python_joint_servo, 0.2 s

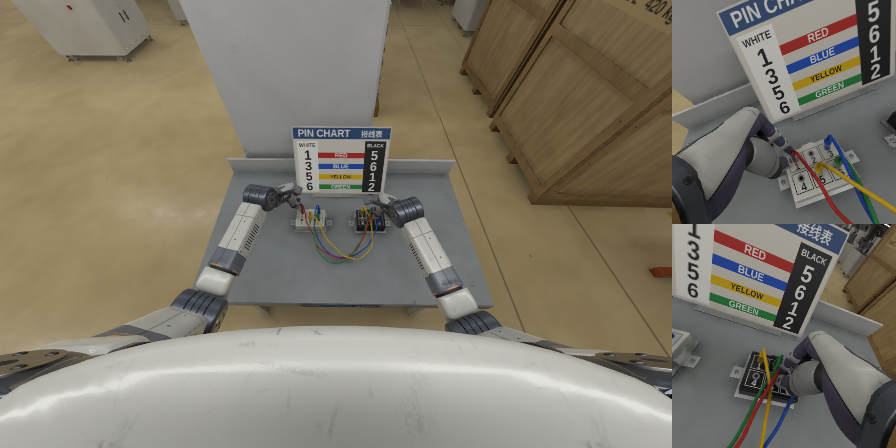R joints 13 12 -20 91 8 -58 38, 578 -139 80, 7 28 -96, 98 -19 1, 0, tips 14 38 125, 17 52 126, 7 44 69, -10 41 61, -22 40 55. L joints 20 12 -19 79 23 -54 22, 619 134 83, 2 -33 -94, -100 -2 -1, 0, tips 15 -33 124, 18 -47 124, 6 -44 69, -10 -41 61, -21 -40 55. Torso joints 853. Base. Head 0 58. Camera 113 -1 751, 53 0 -85, 0 -100 0
right.servo_j([0.219, 0.215, -0.349, 1.584, 0.139, -1.020, 0.665])
right.gripper.move(0.000)
right.move_thumb(0.014, 0.038, 0.125)
right.move_index(0.017, 0.052, 0.126)
right.move_middle(0.007, 0.044, 0.069)
right.move_ring(-0.010, 0.041, 0.061)
right.move_little(-0.022, 0.040, 0.055)
left.servo_j([0.355, 0.216, -0.325, 1.386, 0.404, -0.940, 0.382])
left.gripper.move(0.000)
left.move_thumb(0.015, -0.033, 0.124)
left.move_index(0.018, -0.047, 0.124)
left.move_middle(0.006, -0.044, 0.069)
left.move_ring(-0.010, -0.041, 0.061)
left.move_little(-0.021, -0.040, 0.055)
torso.move(0.853)
base.move(0.000, 0.000, 0.000)
head.move(0.001, 1.011)

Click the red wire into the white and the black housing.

right.servo_j([0.224, 0.208, -0.354, 1.548, 0.139, -1.005, 0.662])
right.move_thumb(0.015, 0.046, 0.123)
right.move_index(0.018, 0.046, 0.124)
right.move_ring(-0.010, 0.041, 0.062)
left.servo_j([0.359, 0.209, -0.331, 1.334, 0.405, -0.914, 0.367])
left.move_thumb(0.015, -0.038, 0.123)
left.move_index(0.018, -0.043, 0.123)
left.move_ring(-0.010, -0.041, 0.062)
left.move_little(-0.021, -0.040, 0.056)
torso.move(0.852)
head.move(-0.002, 1.010)
